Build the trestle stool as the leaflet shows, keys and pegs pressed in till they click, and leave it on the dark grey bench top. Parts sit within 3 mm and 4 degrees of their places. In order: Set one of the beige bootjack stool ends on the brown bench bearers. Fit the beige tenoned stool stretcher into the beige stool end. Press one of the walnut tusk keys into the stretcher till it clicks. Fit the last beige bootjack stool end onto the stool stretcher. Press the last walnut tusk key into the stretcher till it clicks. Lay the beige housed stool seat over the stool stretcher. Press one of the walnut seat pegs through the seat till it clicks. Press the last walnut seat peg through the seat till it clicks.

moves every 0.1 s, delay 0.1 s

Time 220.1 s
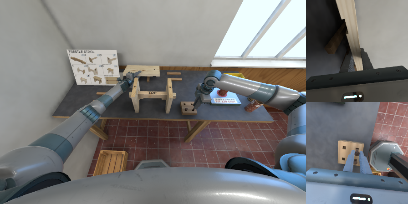C554 R575658351500600500497500400018e642580299 L469657447546520587501402522026e413619310 E496554

L500490498
hold
L500493498504500499500
hold
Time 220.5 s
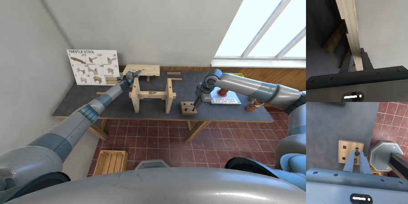C554 R575657351499600500497500400018e642580299 L469656447546520587501402521026e411618310 E496554

L500494498504500499500
L499494498
L499494498
L499495498503500499500
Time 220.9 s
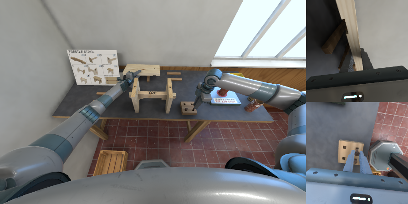C554 R575657351499600500497500400018e642580299 L469656447546518587501402520026e412619310 E496554

hold
hold
L499495497503500499500
hold
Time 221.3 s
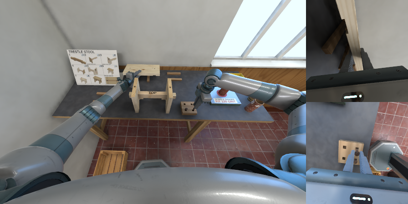C554 R575657351499600500497500400018e642580299 L469656447546518587501402519026e413619310 E496554

hold
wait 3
L499492498
R499498498 L499491498
hold
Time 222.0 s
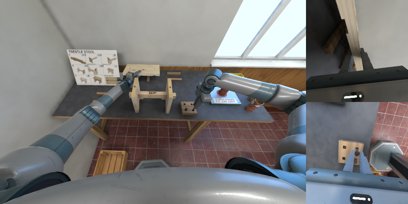C554 R575657351499600500497500400018e642580299 L469656447546517587501402519026e413620309 E496554

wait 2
L500494497
hold
R498498499 L500493497
R494491499499499507500 L499488493
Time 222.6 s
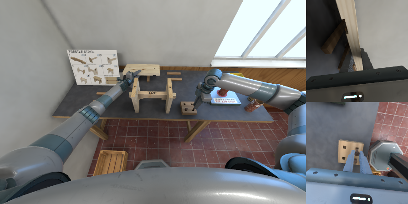C554 R575656351499600500497500400018e642580299 L469655447546517587501402519026e412620309 E496554

R488482501497498515500 L498481487503500499500
R482471503496497521500 L496472480506500501500
R478461505496497522500 L494463474509502502500
R471452509497497518500 L492455468512502505500
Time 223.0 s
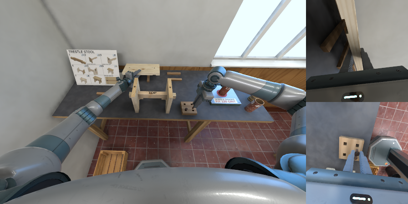C554 R572653352488599497499497400018e644578297 L468652444545517588501402519026e407619307 E496554

R466446512498498513500 L489449464515503506500
R460441515 L488446459517503508500
R456438517499500502500e473485541 L487444455518503508500e457499472
R454437518500500497500 L487443452518503508500e457497471
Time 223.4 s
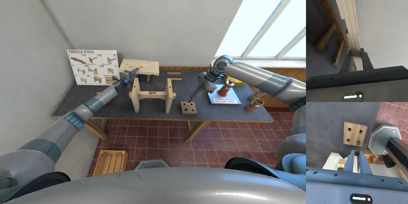C554 R562637356471596494502494400018e642575301 L465639434546510588509401507026e393620300 E496554

R452437518501501494500 L488445448518503507500e461499468
R451438518502501491500 L490449444517504506500e467505463
R451438518503501490500 L492453441516503506500e472509460
R453441517503502488500 L496459438515502504500e476512458
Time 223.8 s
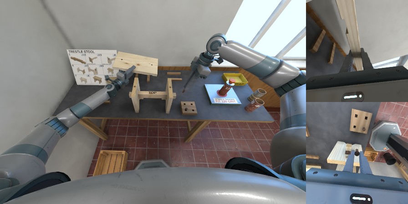C554 R547617362476597494501494400018e631568316 L462623418548500588518402490026e378617290 E496554

R456444516503502488500e441457546 L500465435513502503500e480514457
R462452514503502487500e445451538 L507474433509502500500e486516458
R468459512503502487500e450448529 L514481433506501498500e491516461
R477475509504502489500e461457520 L523488435502501495500e499519467
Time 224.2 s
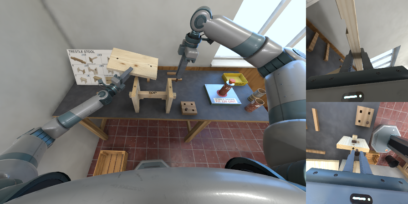C554 R533599368488599497499497400018e613555331 L461613398550492586522405478026e369618278 E496554

R486490505503501491500e472471513 L530494437498500493500e506522473
R494502502502501494500e484486507 L538499441495500490500e515526480
R499505501 L544502445492499488500e524530486
R501505500 L549503451491499487500e533534491
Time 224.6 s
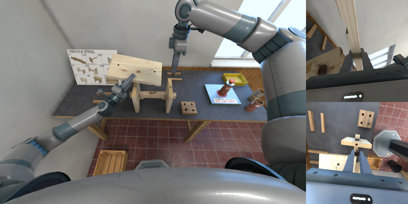C554 R527594371500600500497500400018e604544337 L469612378548492587517403482026e368622269 E496554

L550503455490499487500e540535495
L548500462492499489500e543534497
R500500498 L544500467494500491500e542530498
L536499476e535524497
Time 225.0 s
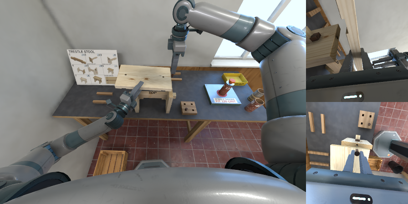C554 R527595371501600500497500400018e603543337 L484614364545498589504400495026e378632268 E496554

L528503482e527518495
L517506489e518513492
L508510494e510509489
L503510496e506507490
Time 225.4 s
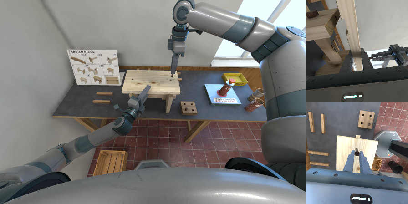C554 R527595371501600500497500400018e602544337 L493615358545499589500400499026e387639267 E496554

L500507498502500499500e504505492
L500503498e503503495
L500501499e503502497
Le503502497
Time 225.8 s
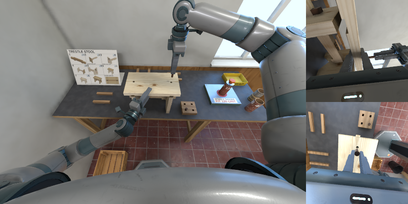C554 R527595371501600500497500400018e603544337 L494619357545499589500400499026e388640264 E496554

hold
hold
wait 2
R501499498 L500497499
L500498499
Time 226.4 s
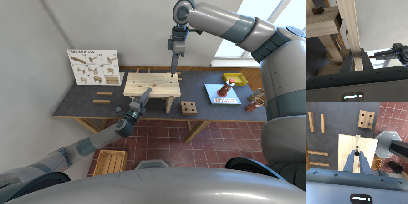C554 R527595371501600500497500400018e603544337 L494620357545499589500400499026e388640264 E496554

hold
hold
hold
R500503498 L501498499
R500507499 L501500499
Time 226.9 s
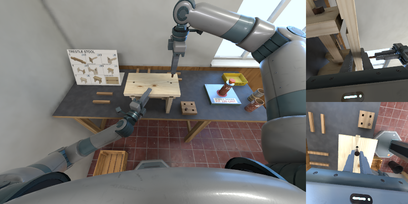C554 R527596371501600500497500400018e603544337 L494620357545499589500400499026e388641264 E496554

R501514499 L501502499502499499500
R501518499 L500503499
R501521498 L500503499
R501522498 L500503499
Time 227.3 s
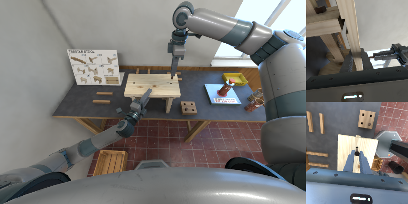C554 R527600371501600500497500400018e603546337 L495622357544500590500400500026e389641263 E496554

R500520498 L500503499
R500517499500500501500 L500503499
R500512499 L500502499
R500508498 L500502499
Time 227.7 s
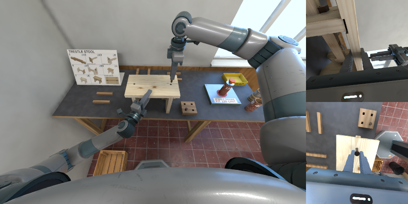C554 R527607371500600500497500400018e604550337 L495624357544500590500400500026e390642262 E496554

R500504498
hold
hold
hold
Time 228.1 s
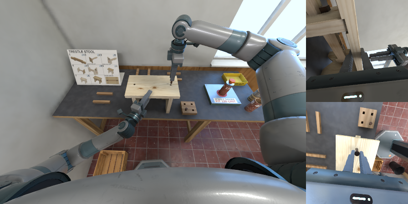C554 R527609371500600500497500400018e604552336 L495625357544500590500400500026e390642261 E496554

R499500500499500500500
R499502500499500499500
R499504500
R500506499
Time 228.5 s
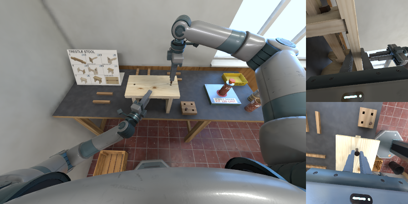C554 R527609372500600499497499400018e604552337 L495625358544500590500400500026e390642261 E496554

R500508499
R500511499
R500515499
R500518498
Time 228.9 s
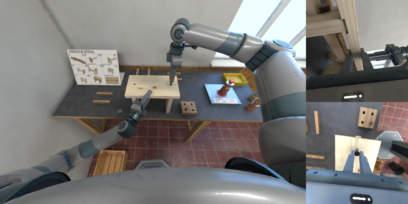C554 R527612372501600499497499400018e603553337 L495625358544500590500400500026e390642261 E496554

R500518498
R500517498
R500513498
R500508499500500500512
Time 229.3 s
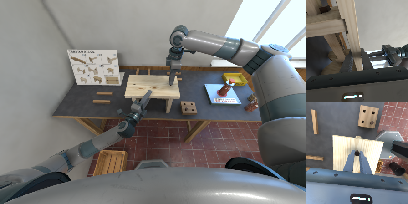C554 R527618372501600499497499400018e604556337 L495625357544500590500400500026e390642261 E496554

R500504499
hold
hold
R500498499
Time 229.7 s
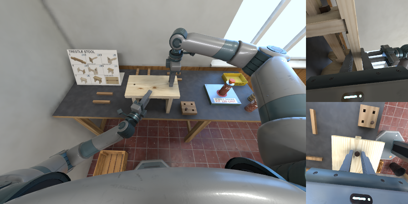C554 R527620372501600499497499400030e604558337 L495625357544500590500400500026e390642261 E496554

R500493498
R500488498e501491500
R500487498
R500490498
hold
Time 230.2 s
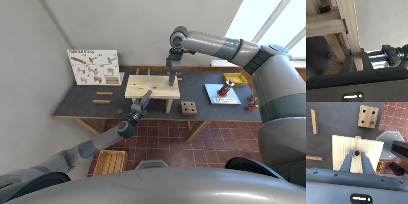C554 R527618372501600499497499400030e604556337 L495625357544500590500400500026e390642261 E496554

hold
hold
R500499499500500500470
hold
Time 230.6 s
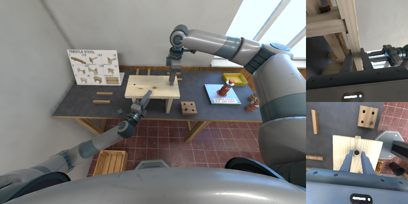C554 R527617372501600499497499400030e604555337 L495625357544500590500400500026e390642261 E496554

hold
hold
R500501498
R500505498
R500510499
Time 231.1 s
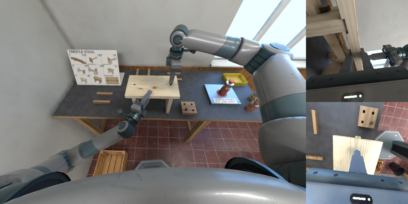C554 R527617372501600499497499400000e604555337 L495625358544500590500400500026e390642261 E496554

R500513499
R500515499
R501515499
R501514499
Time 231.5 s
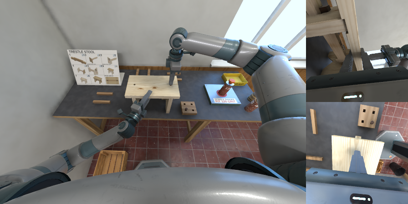C554 R527620372501600499497499400000e604557337 L495625358544500590500400500026e390642261 E496554

hold
R501511499
hold
hold
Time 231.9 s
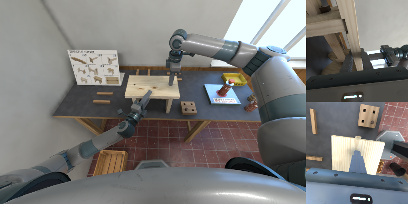C554 R527621373501600499497499400000e604558337 L495625358544500590500400500026e390642262 E496554

L501499500500500500524
hold
L500500500
hold
R501506499 L498500497
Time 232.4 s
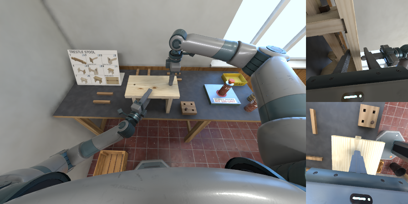C554 R527621373501600499497499400000e604558338 L495625358544500590500400500050e390642262 E496554

R501496499 L495500491
R502488498 L491500482
R504480498 L487499473
R511477494500500500511 L482497467502503502500
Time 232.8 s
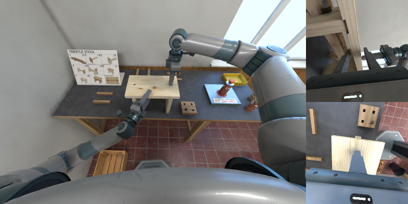C554 R527620372501600499497499400000e603557337 L493625356544500590500400500050e389642259 E496554

R522481488 L477494468505507506500
R537492483500500500523 L474493475507511510500
R550505478 L473491484509513513500
R556519474500499500513 L475491491510515514500
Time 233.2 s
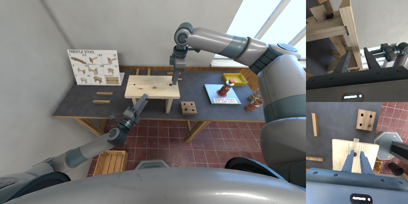C554 R533614370501600499497499400023e609555334 L487624346549499587505400496050e378638252 E496554

R554533471e550516464 L476490494511516515500
R546546471500500500504e544520465 L478491495510516514500
R536558471500500500500e534526469 L480492495509514512500
R528564474e526530473 L485495496506510508500
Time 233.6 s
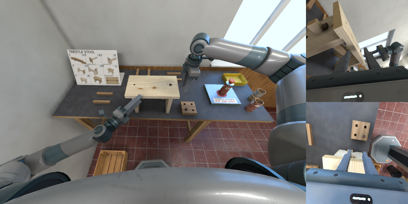C554 R550623361501600499497499400040e625559323 L479621344563499577519403483050e361623252 E496554

R523564478501500500500e521528476 L491497497504506505500
R520558483
R516551488
R510543493
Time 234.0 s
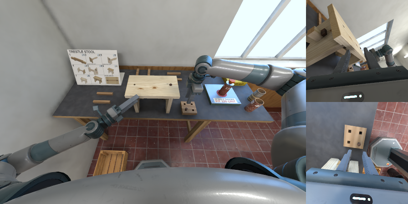C554 R559643354501600500497500400040e633568315 L475620343570500571524406476050e355615252 E496554

R505537496
R502528498
R500519499
R500511498
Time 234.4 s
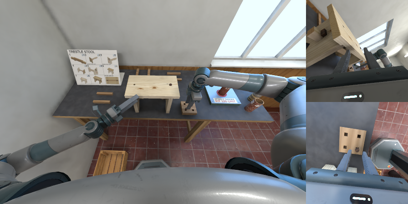C554 R561656353501600500497500400040e634574312 L475620343570500571525406476050e355615252 E496554

hold
hold
hold
hold
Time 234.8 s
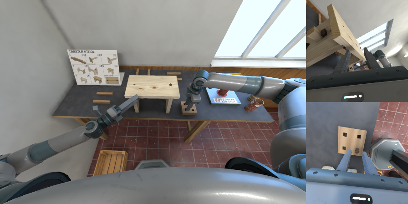C554 R561659353501600500497500400040e634575312 L475620343570500571525406476050e355615252 E496554

hold
hold
R500499500 L500500499
L500501499
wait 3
R500504499500500501500
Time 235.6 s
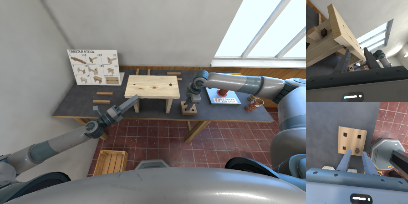C554 R561659353501600500497500400040e634575312 L475620343570500571525406476050e355616252 E496554

R500509498 L500499499
R500514498
R500516498
R500513499
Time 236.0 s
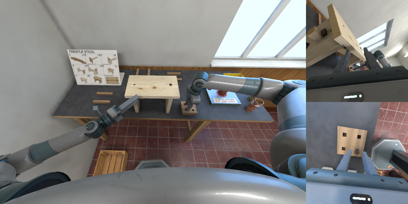C554 R561662353500600500497500400040e634576312 L475620343570500571525406476050e355616252 E496554

R500509499
R500505499
hold
R500501499
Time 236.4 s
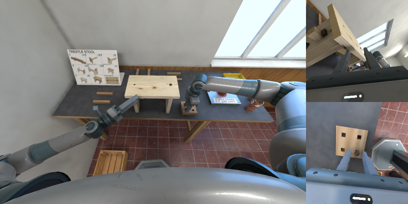C554 R561665353500600500497500400040e633578312 L475620343570500571525406476050e355616252 E496554

hold
R500499499500500500460
R500499499
hold
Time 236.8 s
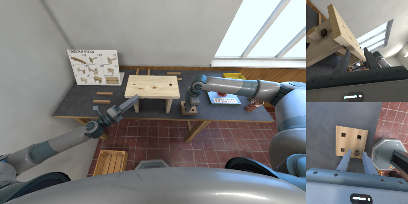C554 R561666353500600500497500400026e633578312 L475620343570500571525406476050e355616252 E496554

hold
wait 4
R500489499
R500479499
R500470499
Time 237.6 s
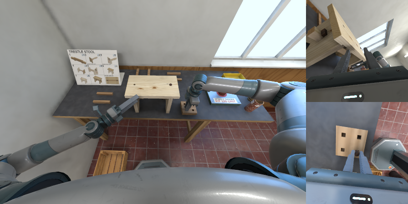C554 R561664353500600500497500400018e633578312 L475620343570500571525406476050e355616252 E496554

R500466499
R500459500e503480503
R499451502e502475505
R498441504
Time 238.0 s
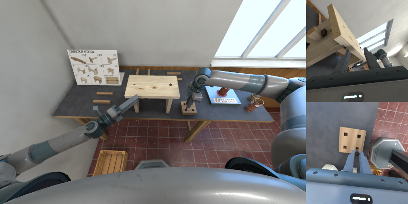C554 R561653353500600500497500400018e635574312 L475620343570500571525406476050e355616252 E496554

R496433507
R493428509
R487425511500500500500
R478426512
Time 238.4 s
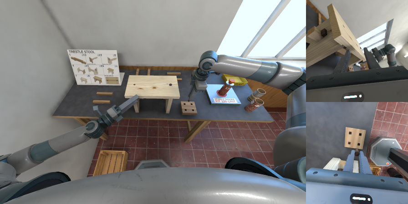C554 R560632355499600500497500400018e635564314 L475620343570500571525406475050e355616252 E496554

R469429513e473467528
R457437513e464469534
R447446512e455472537
R437457511e447477539 L500499499
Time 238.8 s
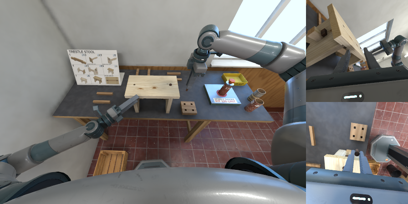C554 R549611360499600500497500400018e627554322 L475620343570500571525406476050e355616252 E496554

R431466510e440481539
R426476509e435483537
R424483509
R422489510
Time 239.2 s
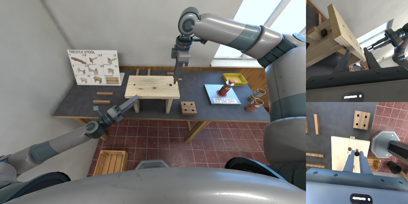C554 R528600364500600500497500400018e609547334 L475621343570500571525406476050e355616251 E496554

R422493510
R422497510
R422500510
R424503510
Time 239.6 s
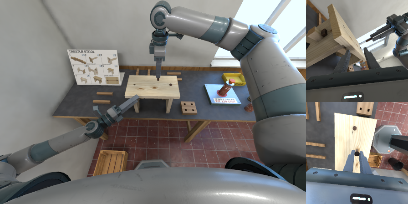C554 R503598367500600499497499400018e586544343 L475620343570500571525406476050e355616252 E496554

R427506510e427500509
R434508509e433501505
R442508509e442501501
R454510507
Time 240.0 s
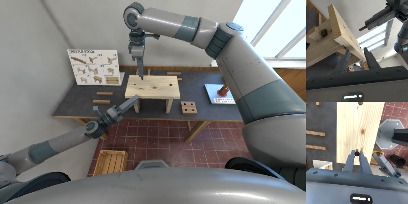C554 R479600370500600499497499400018e563544347 L475620343570500571525406476050e356616251 E496554

R466512506
R480516503
R491518501
R498515500
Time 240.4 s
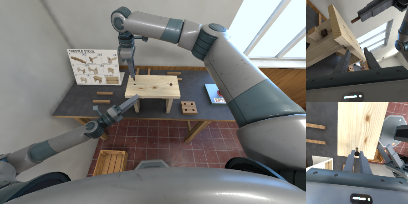C554 R469604373500600500497500400018e550545347 L476620343570500571525406476050e356615252 E496554

R500511499
hold
R501503498
R501501499
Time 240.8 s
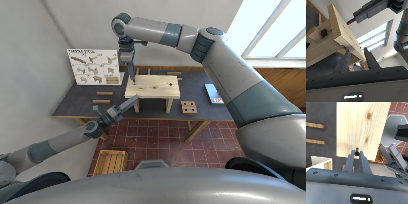C554 R468608373500600500497500400018e549548347 L475620343570500571525406476050e355615252 E496554

hold
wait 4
R502499498
hold
hold
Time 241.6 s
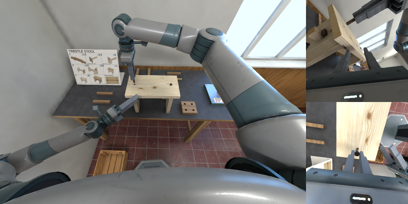C554 R468608373500600500497500400018e549548347 L475620343570500571525406476050e355615252 E496554

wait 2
R501500498499500499500
R501502498498500498500
R501505498
R501506499
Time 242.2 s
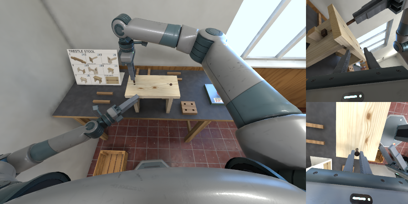C554 R468608372500600499497499400018e549548347 L475620343570500571525406476050e355615252 E496554

R501509499
R501511499
R501514499
R501517499
